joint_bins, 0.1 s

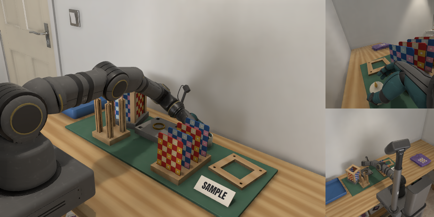R joints 0 83 17 39 100 -86 10, 634 -128 66, 56 -60 -57, -73 -68 0, 48, tips 12 9 105, 18 70 106, 4 70 105. Torso joints 574. Base. Camera -167 -582 559, 71 58 -41, 64 -77 3

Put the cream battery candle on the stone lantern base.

127 133 128 122 128 129 127 129 128 129 128 128 126 128 128 126 128 128 128 128 128
